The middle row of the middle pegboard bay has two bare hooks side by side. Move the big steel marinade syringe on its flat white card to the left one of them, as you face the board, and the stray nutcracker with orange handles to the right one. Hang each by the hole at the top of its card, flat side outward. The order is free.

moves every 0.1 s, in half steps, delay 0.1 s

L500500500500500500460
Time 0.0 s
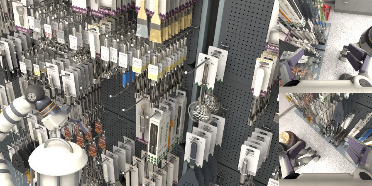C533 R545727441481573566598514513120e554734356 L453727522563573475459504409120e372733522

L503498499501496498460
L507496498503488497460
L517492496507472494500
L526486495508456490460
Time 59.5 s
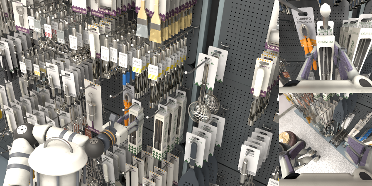C533 R545727441481573566598514513120e554734356 L504721555560500580580501440042e406726530

L494498489497500501497
L486496475495500502500
L473496459492500503500
L465496452492500505500
L466496455489500506500
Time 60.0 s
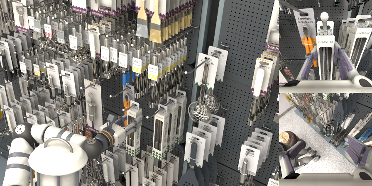C533 R545727441481573566598514513120e554734356 L501721551560503580580500440042e404725530

L474498462491500507500
L479498471494500504500
L483498476495500502500
L486494482495500502500
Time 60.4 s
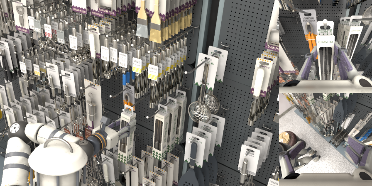C533 R545727441481573566598514513120e554734356 L496721543560511579580500440042e402722528

L488490482
L488488482497500503500
L488488482
L487486484497500501500
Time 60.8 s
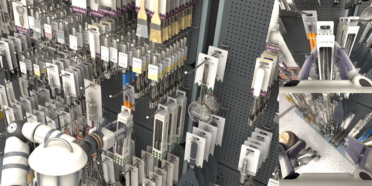C533 R545727441481573566598514513120e554734356 L493719539560514579580499440042e400720527

L489488485497500501500
L489486485497500503500
L488486482
L486488480
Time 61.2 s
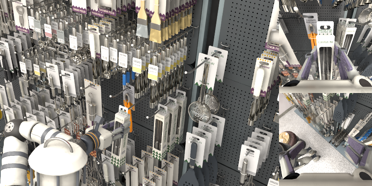C533 R545727441481573566598514513120e554734356 L490717536560516579580499440042e399717526

L486490475499500502500
L499492463
L517492451
L549486440
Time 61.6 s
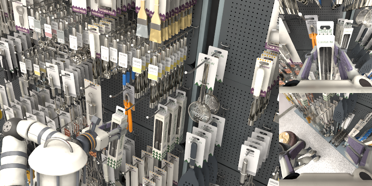C533 R545727441481573566598514513120e554734356 L488715532560517578580500440042e399715525

L572480436e596456473
L581478441e600462468
L571482455
L556488470
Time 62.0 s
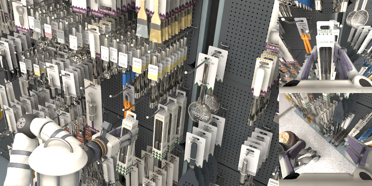C533 R545727441481573565598514513120e554734356 L501712519559518579580500440042e419706518

L543494484
L524498492501502498500
L510500497
hold
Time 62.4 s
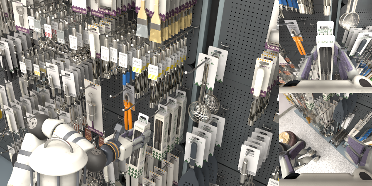C533 R545727441481573566598514513120e554734356 L509710516559518579580500440042e425705516

hold
hold
L505504510
L510508519
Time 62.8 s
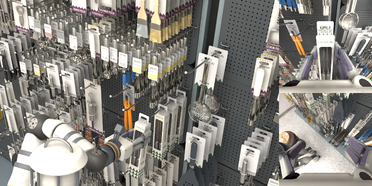C533 R545727441481573566598514513120e554734356 L509711516560517578580499440042e425705516

L512510524
L512510520502500501500
L511510515503500499500
L509510514
